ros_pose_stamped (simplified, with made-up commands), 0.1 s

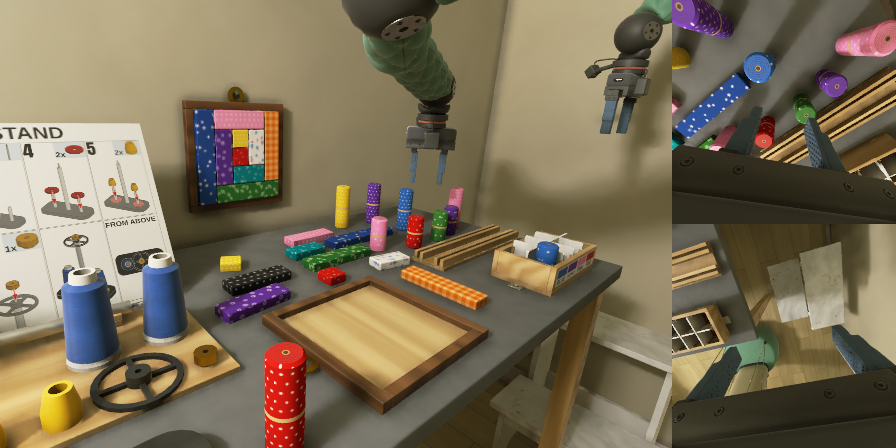R 546 -456 288, 0 0 -100, 0 -100 0, 110. L 817 -104 150, 2 -3 -100, -76 -65 1, 52. Base. Camera 232 692 317, 72 -63 -29, -65 -76 5
right_pose: {position: {x: 0.5458, y: -0.4563, z: 0.2875}, orientation: {x: -1.000, y: 0.000, z: 0.001, w: 0.001}}
right_gripper: {position: 0.1100}
left_pose: {position: {x: 0.8166, y: -0.1042, z: 0.1500}, orientation: {x: 0.909, y: -0.417, z: 0.013, w: 0.010}}
left_gripper: {position: 0.0517}
base: {forward: 0.0000, left: 0.0000, turn_left: 0.000}

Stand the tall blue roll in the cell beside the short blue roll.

right_pose: {position: {x: 0.5457, y: -0.4563, z: 0.2873}, orientation: {x: -1.000, y: 0.000, z: 0.000, w: 0.001}}
left_pose: {position: {x: 0.8609, y: -0.1099, z: 0.1529}, orientation: {x: 0.909, y: -0.417, z: 0.006, w: 0.003}}
